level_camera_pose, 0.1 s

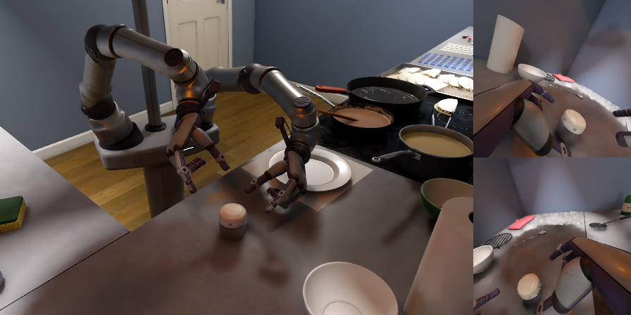R -66 449 659, 53 74 -41, -67 7 -74, 57, tips 16 -3 137, 27 105 138, 5 36 98, -11 31 88. L 56 507 648, -78 46 -42, -41 12 90, 57, tips 16 3 137, 27 -105 138, 5 -36 98, -11 -31 88. Camera 564, 0 52 85, 100 0 0
R483612415553574459433507426057t500500500i500500500m500500500r500500500 L514627412422546458459512590057t500500500i500500500m500500500r500500500

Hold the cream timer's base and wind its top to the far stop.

R478609419553575459433507426058 L516623415422546458459512590059t500502500i500498500
